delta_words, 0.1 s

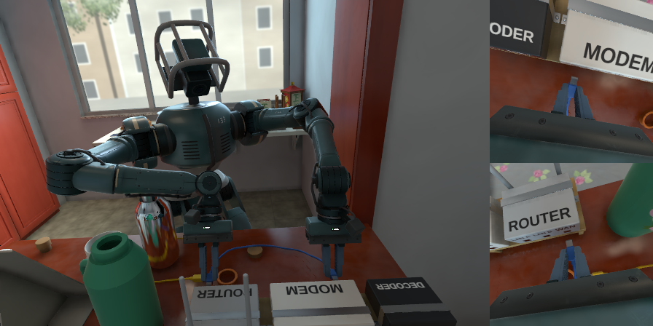R -110 460 470, 0 84 -54, -100 0 0, 14. L 170 463 467, -2 97 -26, -100 -1 2, 14. Base. Camera 533, -2 37 93, 100 6 0

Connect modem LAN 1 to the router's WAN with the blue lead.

R near 6 close 13 L right 0 close 13
